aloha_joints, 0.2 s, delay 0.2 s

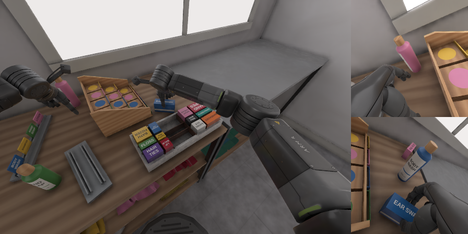R joints 87 9 -78 69 -138 82 -110, 648 -5 55, 0 0 -100, 98 -17 0, 37, tips 15 21 124, 23 73 125, 6 73 125, -10 40 62, -21 39 56. L joints 102 61 -96 90 58 -70 84, 608 410 93, 13 -14 -98, -71 -71 1, 94, tips 15 8 124, 24 -101 126, 6 -101 125, -10 -40 66, -22 -39 60. Torso joints 208. Base. Head -6 40. Camera 142 -6 492, 67 -8 -74, -10 -100 1
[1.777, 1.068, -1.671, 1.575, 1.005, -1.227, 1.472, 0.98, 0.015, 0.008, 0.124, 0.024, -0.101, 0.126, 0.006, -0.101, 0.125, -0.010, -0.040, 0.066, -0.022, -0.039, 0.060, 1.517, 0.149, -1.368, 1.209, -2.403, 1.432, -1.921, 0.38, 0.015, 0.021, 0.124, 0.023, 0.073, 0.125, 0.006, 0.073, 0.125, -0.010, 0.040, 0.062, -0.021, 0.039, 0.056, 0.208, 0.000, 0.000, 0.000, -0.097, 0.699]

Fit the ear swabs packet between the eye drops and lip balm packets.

[1.773, 1.067, -1.673, 1.575, 1.004, -1.225, 1.474, 0.97, 0.015, 0.007, 0.124, 0.024, -0.101, 0.126, 0.006, -0.102, 0.125, -0.010, -0.040, 0.065, -0.021, -0.040, 0.060, 1.569, 0.185, -1.319, 1.271, -2.343, 1.467, -2.015, 0.22, 0.015, 0.031, 0.122, 0.023, 0.066, 0.124, 0.006, 0.066, 0.123, -0.010, 0.040, 0.059, -0.021, 0.039, 0.054, 0.209, 0.000, 0.000, 0.000, -0.094, 0.699]
